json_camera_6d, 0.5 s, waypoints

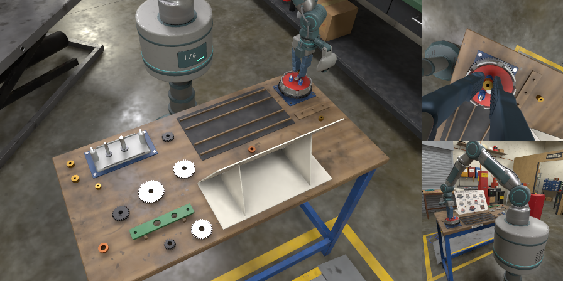R 362 -271 1518, 2 64 77, 55 63 -54, 18. Base. Camera 1084, -1 -64 -77
{"arm": {"position": [0.362, -0.271, 1.518], "rotation": [0.833, -0.433, 0.343, 0.552, 0.632, -0.543], "gripper": 0.018}, "base": [0.000, 0.000, 0.000]}

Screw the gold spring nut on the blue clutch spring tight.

{"arm": {"position": [0.362, -0.271, 1.519], "rotation": [0.832, -0.435, 0.345, 0.554, 0.633, -0.541], "gripper": 0.033}, "base": [0.000, 0.001, 0.000]}
